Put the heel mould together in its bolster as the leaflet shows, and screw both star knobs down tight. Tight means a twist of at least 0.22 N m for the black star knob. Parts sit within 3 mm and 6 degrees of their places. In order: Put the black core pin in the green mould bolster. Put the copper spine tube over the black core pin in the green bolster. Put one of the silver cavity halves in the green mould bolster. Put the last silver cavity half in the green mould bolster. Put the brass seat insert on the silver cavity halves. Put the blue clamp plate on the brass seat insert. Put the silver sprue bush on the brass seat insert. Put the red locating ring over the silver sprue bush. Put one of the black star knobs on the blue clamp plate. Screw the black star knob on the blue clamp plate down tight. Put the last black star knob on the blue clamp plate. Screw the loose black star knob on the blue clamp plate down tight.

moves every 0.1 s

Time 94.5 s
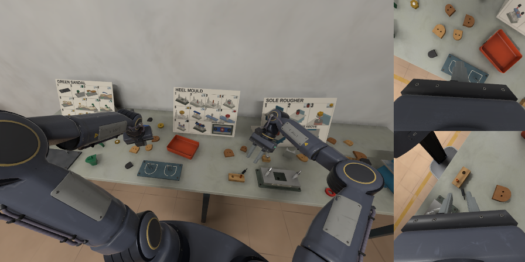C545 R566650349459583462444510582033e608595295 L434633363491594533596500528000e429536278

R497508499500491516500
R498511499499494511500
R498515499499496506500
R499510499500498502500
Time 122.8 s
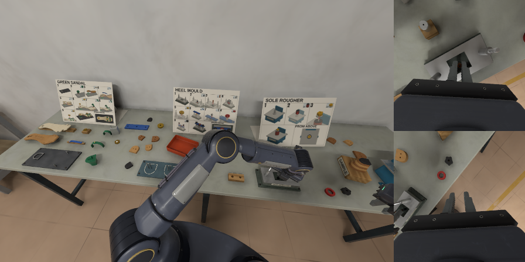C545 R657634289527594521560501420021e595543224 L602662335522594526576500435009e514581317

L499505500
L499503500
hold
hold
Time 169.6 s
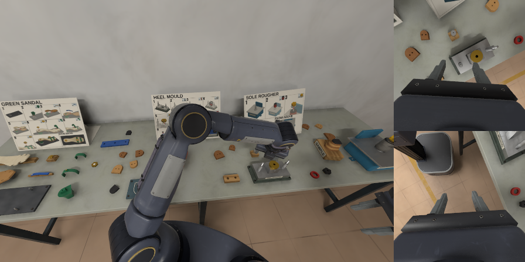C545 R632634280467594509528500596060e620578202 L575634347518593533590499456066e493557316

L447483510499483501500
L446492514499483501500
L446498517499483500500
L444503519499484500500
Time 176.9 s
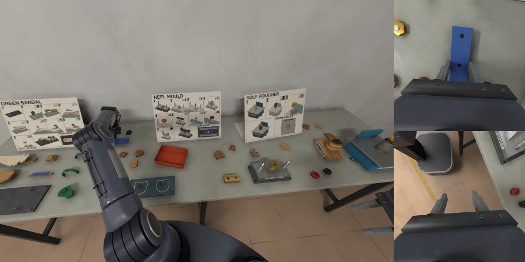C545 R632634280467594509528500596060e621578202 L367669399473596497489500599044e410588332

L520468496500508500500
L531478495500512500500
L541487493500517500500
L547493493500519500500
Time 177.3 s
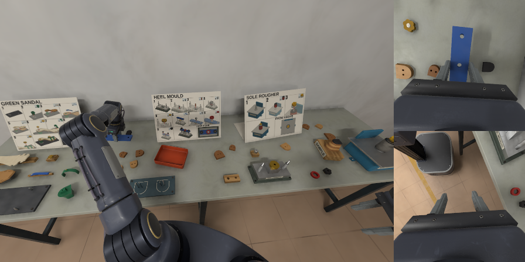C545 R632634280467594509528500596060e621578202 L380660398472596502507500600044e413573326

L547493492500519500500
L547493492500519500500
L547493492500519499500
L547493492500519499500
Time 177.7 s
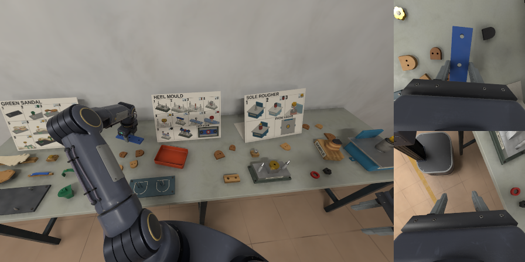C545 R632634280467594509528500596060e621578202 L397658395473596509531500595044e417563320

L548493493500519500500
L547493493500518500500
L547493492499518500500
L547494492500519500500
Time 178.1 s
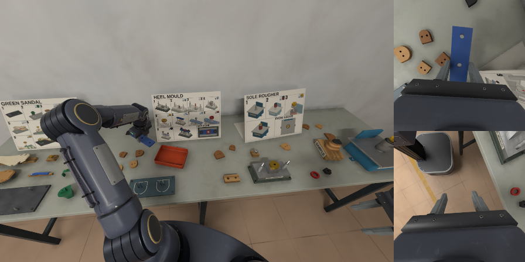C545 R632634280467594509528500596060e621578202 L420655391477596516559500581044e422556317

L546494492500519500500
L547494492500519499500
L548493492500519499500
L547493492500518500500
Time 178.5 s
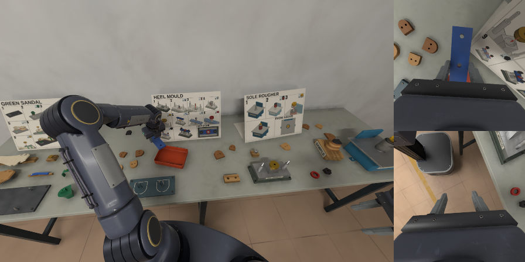C545 R632634280467594509528500596060e621578202 L440653388483596522579500561044e425553315

L548493491500519500500
L546494491500519500500
L547494492500519500500
L548494492500519500500
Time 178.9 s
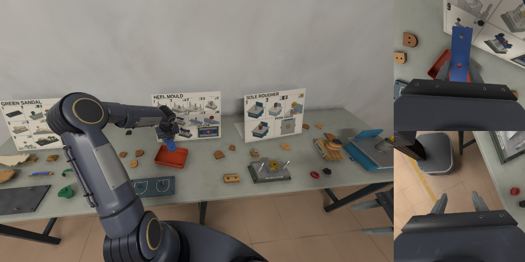C545 R632634280467594509528500596060e621578202 L461650385489596526593500537044e429551316

L548493491500519499500
L548493491500519499500
L547493492500519500500
L547494492500519500500
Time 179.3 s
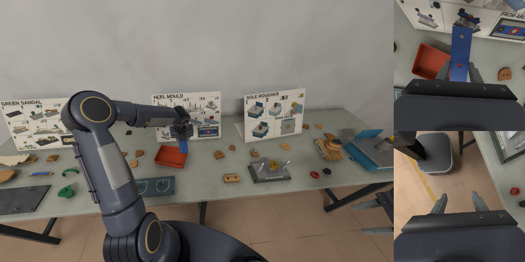C545 R632634280467594509528500596060e620578202 L482648381497596528600500509044e434552318

L547494491500519499500
L547493491500519499500
L547493490500519500500
L546494491500518500500
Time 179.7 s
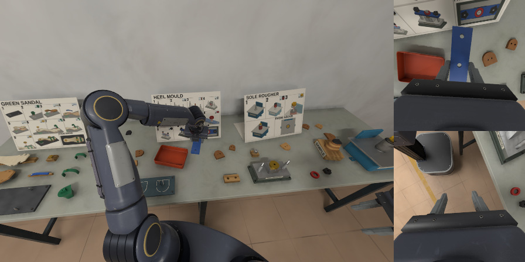C545 R632634280467594509528500596060e620578202 L502646377505596527598500481044e440554323

L548493491500519499500
L546493491500519499500
L547493490500519500500
L547494490500519500500
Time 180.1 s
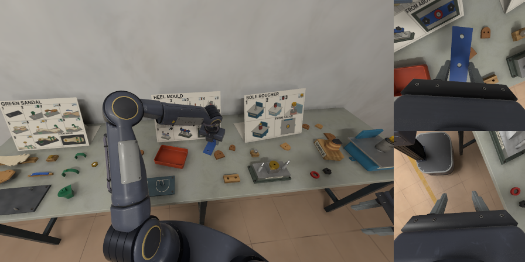C545 R632634280467594509528500596060e620578202 L522643373512596524589500454044e449558329

L547494491501519499500
L547493490501519499500
L546493490500518500500
L547493490500519500500
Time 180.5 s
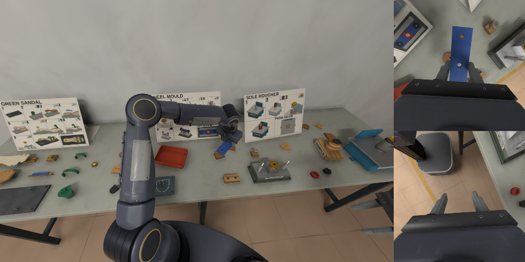C545 R632634280467594509528500596060e620578202 L540641370518596521575500434044e461563333

L545494491500519499500
L546493490500519499500
L546493490500519499500
L546493490501519499500
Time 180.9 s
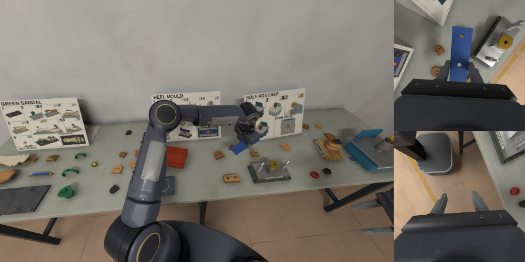C545 R632634280467594509528500596060e620578202 L563639365524596513551500414044e474570336

L546493490501519499500
L545493490500518500500
L545493490500518500500
L544495490500518499500
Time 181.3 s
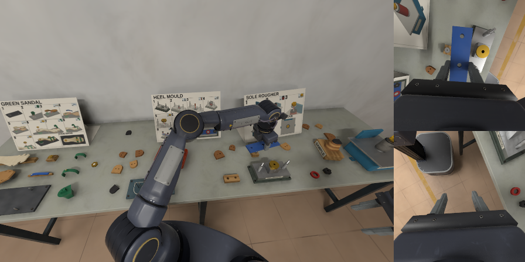C545 R632634280467594509528500596060e620578202 L583636361526596506525500403044e493579334

L538499491501516499500
L523510494501510499500
L509517497
L500513500
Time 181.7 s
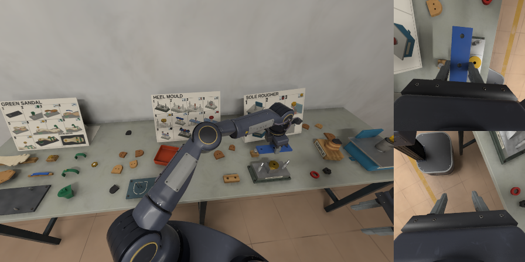C545 R631634280467594509528500596060e620578202 L594639358527596503509500400044e504587330

L498504500500500500500
hold
L499498499
hold
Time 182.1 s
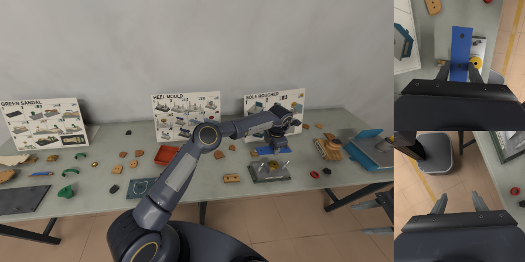C545 R631634280467594509528500596060e620578202 L594642358527596502509500400044e504588330

L499498498
L499500490
L499501480
L500502473
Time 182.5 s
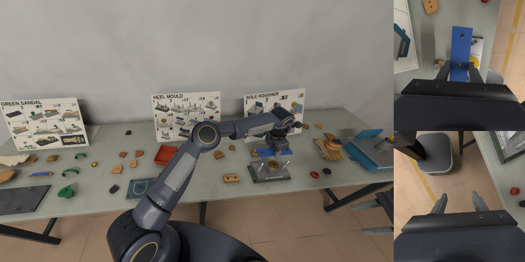C545 R632634280467594509528500596060e620578202 L595642354527596503509500400044e503586330

L500503471
L500504477499500500500
L499504486
L499505494
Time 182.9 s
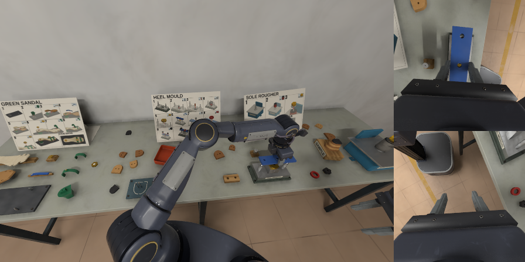C545 R632634280467594509528500596060e620578202 L595644345527596502509499400044e502584330

L499506498
hold
hold
hold
hold
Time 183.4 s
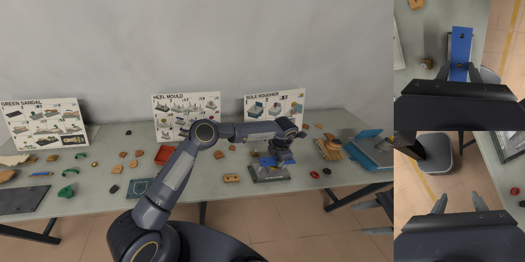C545 R632634280467594509528500596060e620578202 L595646345527596502509499400044e502585331

L498499499
L498503499
L499509499
L499512499
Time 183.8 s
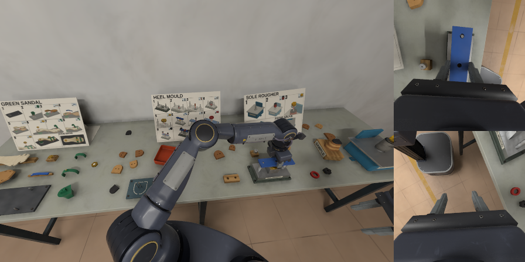C545 R632634280467594509528500596060e620578202 L595649345527596502509499400044e502585331

L499511499
L499507500
hold
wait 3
L498498499
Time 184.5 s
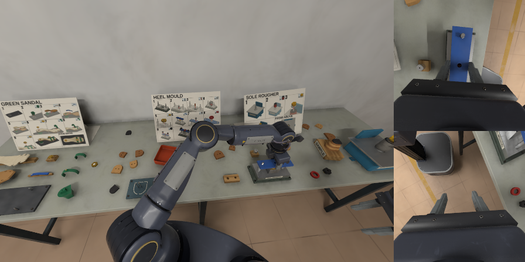C545 R632634280467594509528500596060e620578202 L595652345527596502509499400044e502587331

hold
hold
L498498499
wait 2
L499499500500500500514
hold
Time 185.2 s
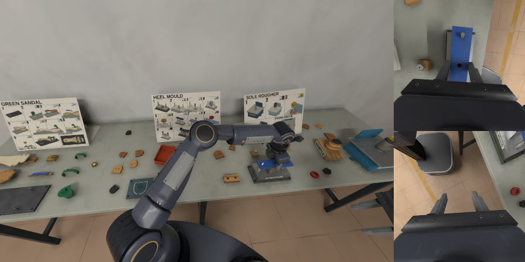C545 R632634280467594509528500596060e620578202 L595652345527596502509499400044e502587332

hold
hold
hold
hold
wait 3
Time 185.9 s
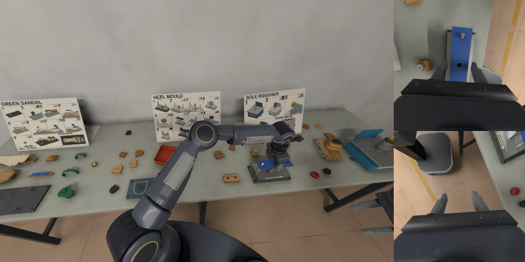C545 R632634280467594509528500596060e620578202 L595652345527596502509499400058e502587332

R493499510500505500482 L497487499
R486499522501511500500 L493476500
R480499533501515500500 L478477503501498500500
R477499539500517500500 L461487506500497500500
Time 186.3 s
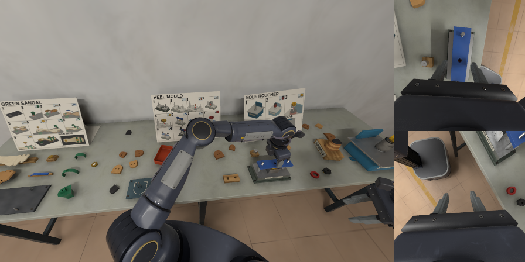C545 R627634289469594514541500591044e620576206 L591645346527596503510500401058e497582332

R475498542500519500500 L451492509500496499500e454477512
R474499543501520500500 L447493509500496499500
R476499541501519500500 L447495508500496499500
R476500542501519500500 L448495508500497499500
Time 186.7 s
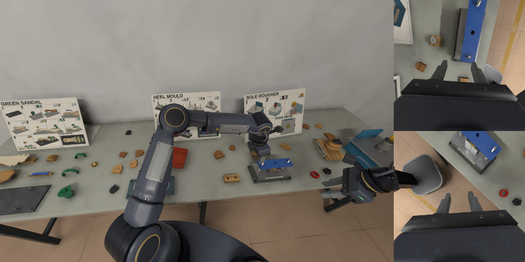C545 R618634305473594521562500578042e622571217 L573642349528596504515500401058e476572337

R476502542501520500500 L447496508500497500500
R477504541502520500500 L447495508500496500500
R477506541502519500500 L446495509500496500500
R477507541501519500500 L446495509500496500500
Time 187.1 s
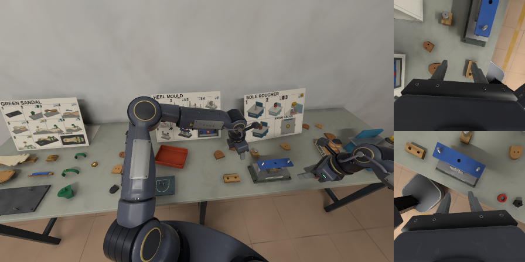C545 R608636325480593530584500555042e621567230 L548641354529595507521500402058e456566336

R477510541501520500500 L447496509500496499500
R478511539501520500500 L448496508500496499500
R477513540501520500500 L446495509500496500500
R478514539501519499500 L447495509500496500500
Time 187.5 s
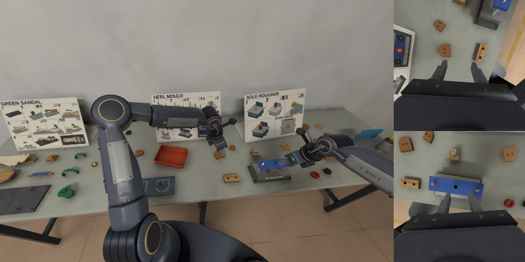C545 R598641343489593534596501528042e619566248 L525639358530595509527500404058e437561329

R479516538501519499500 L448496509500497499500
R479517539501520500500 L446496509500496499500
R479516539501520500500 L446495509500496500500
R480515537501518499500 L448495508500496500500
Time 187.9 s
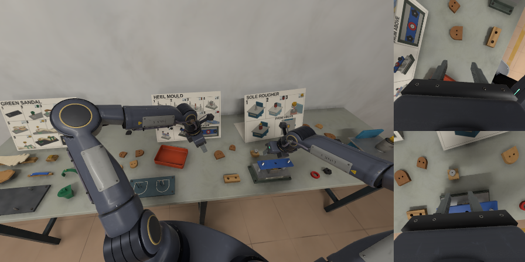C545 R590648359500593536600501500042e614568268 L503637362530595511533500406058e421557318

R483513531501515499500 L447496508500496499500
R487510522501512499500 L447496508500496499500
R494505511501507499500 L447495509500496500500
L447495509500496500500
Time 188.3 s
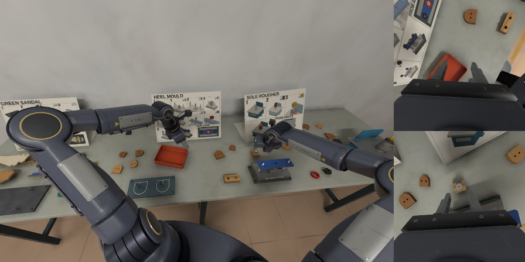C545 R584653369507593537598500483042e608570280 L481635366531594513538500408058e411555305

R501500500 L448496508501497499500
L451496507501497499500
L458496507500497500500
L470497505500497500500
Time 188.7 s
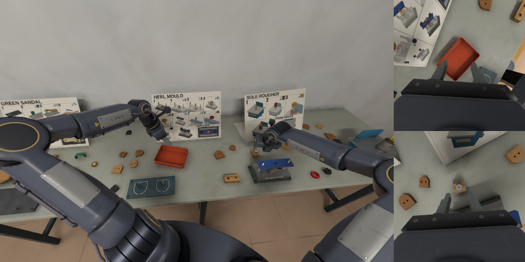C545 R585653370507593537598499482042e608570280 L460634370531594515543500410058e405555297

L485499502
hold
hold
L500499499
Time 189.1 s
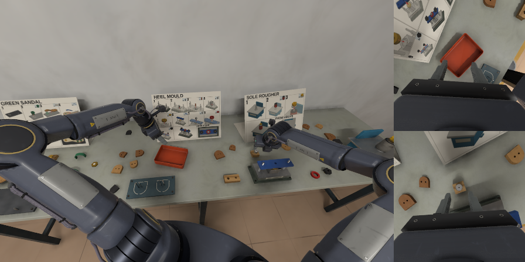C545 R585653370507593537598499482042e608570280 L456634371531594515544500410058e404555295

hold
hold
L501499498
R501499498
L501499499
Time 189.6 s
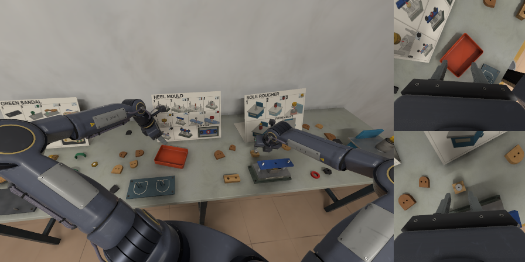C545 R585653370507593537598499482042e608570280 L456634371531594515544500410058e404555295

hold
hold
hold
R500509503
R500519507500500501500
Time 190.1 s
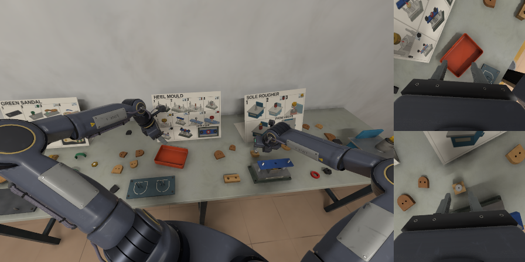C545 R585656371507593537598499482042e608571281 L457634371531594515544500410058e404555295

R501524509
R501523509
R501521508
R501517506
